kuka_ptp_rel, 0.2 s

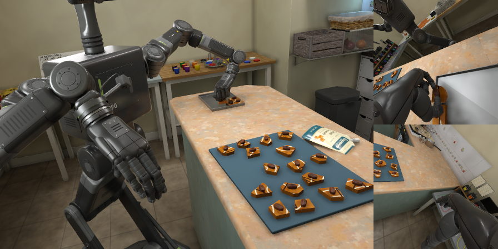R joints 66 64 -41 130 -113 97 -127, 399 -266 1133, 0 0 -100, 100 0 0, 96, tips 15 -12 123, 21 106 124, 4 106 125, -13 107 122, -28 104 102. L joints 55 110 -90 81 133 -89 -144, 102 606 950, 0 0 -100, 23 97 0, 11, tips 18 -28 107, 18 -63 108, 7 -45 63, -10 -42 56, -22 -42 51. Torso joints 355. Base. Camera 773 -568 1458, -56 72 -42, 81 57 -10

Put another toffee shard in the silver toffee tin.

L: PTP_REL {A1 -0.04, A2 -1.04, A3 -1.02, A4 -0.27, A5 0.20, A6 1.29, A7 -0.14}
L: GRIP(0.0)
